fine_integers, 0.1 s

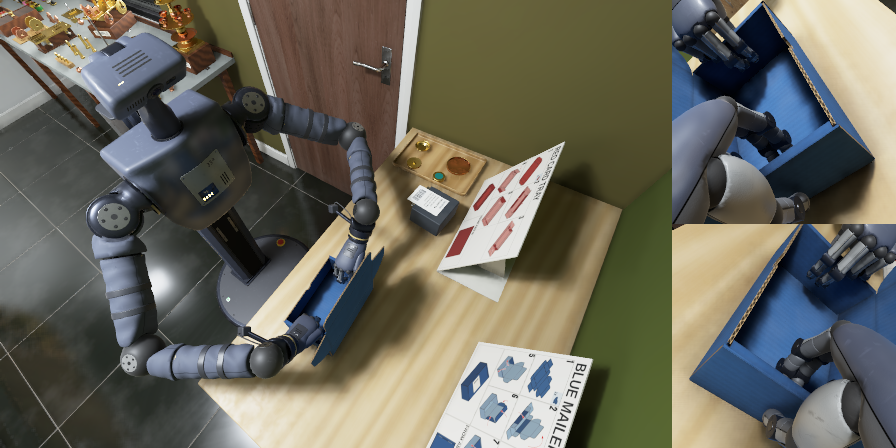R 512 -133 41, 4 4 -100, -8 100 3, 16, tips 16 32 122, 23 63 124, 6 63 122, -10 43 54, -22 42 51. L 488 86 45, 4 -4 -100, -8 100 -5, 29, tips 15 -25 125, 24 -69 125, 7 -68 125, -9 -38 61, -22 -39 59. Base. Camera 778 -205 969, -39 37 -84, 79 60 -9
51172,-13299,4125,-1218,31009,526,1613,1565,3151,12201,2296,6275,12393,604,6253,12186,-1037,4274,5397,-2240,4199,5073,48840,8619,4513,-1246,30988,-677,2865,1532,-2494,12471,2369,-6870,12517,658,-6848,12542,-936,-3799,6133,-2173,-3865,5934,0,0,0

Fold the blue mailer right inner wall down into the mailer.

51083,-13379,2917,-1357,31423,714,134,1665,4051,11901,2294,6232,12391,601,6261,12184,-991,4269,5927,-2182,4197,5069,48826,8800,3105,-1277,31367,-806,2874,1517,-2455,12494,2367,-6878,12515,662,-6867,12548,-1036,-3999,7533,-2146,-3877,5980,4,0,-6
